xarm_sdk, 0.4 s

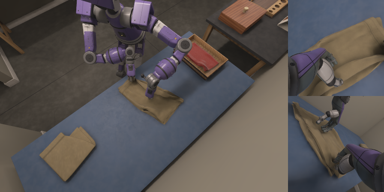R 310 156 33, 9 -4 -100, 95 31 7, 0, tips 11 50 120, 22 55 125, 3 59 126, -12 50 122. L 389 334 54, -56 11 -82, -80 16 57, 51, tips 15 -14 124, 21 -80 125, 4 -80 125, -13 -80 122. Base. Camera 842 431 1059, -36 -13 -92, -27 96 -3
right.set_servo_cartesian([309.5, 156.3, 33.0, 175.9, 4.0, 108.0])
right.set_gripper_position(0)
right.move_thumb(10.7, 49.8, 120.1)
right.move_index(21.8, 54.9, 125.1)
right.move_middle(3.1, 59.3, 126.2)
right.move_ring(-12.5, 50.4, 121.8)
left.set_servo_cartesian([388.5, 334.3, 54.4, 145.0, -0.1, -100.9])
left.set_gripper_position(455)
left.move_thumb(14.6, -13.7, 124.4)
left.move_index(20.8, -80.0, 125.1)
left.move_middle(3.9, -80.2, 125.1)
left.move_ring(-12.7, -80.4, 121.6)
base.move(0.0, 0.0, 0.0)

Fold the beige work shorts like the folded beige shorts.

right.set_servo_cartesian([309.6, 156.3, 32.8, 175.9, 4.0, 108.0])
right.move_thumb(19.6, 75.1, 105.4)
right.move_index(19.0, 34.3, 115.0)
right.move_middle(4.3, 46.2, 119.8)
left.set_servo_cartesian([387.1, 334.6, 43.6, 145.0, -0.1, -100.9])
left.set_gripper_position(457)
left.move_thumb(14.7, -13.5, 124.4)
left.move_index(20.8, -80.1, 125.1)
left.move_ring(-12.7, -80.6, 121.7)
base.move(0.1, -0.1, 0.0)
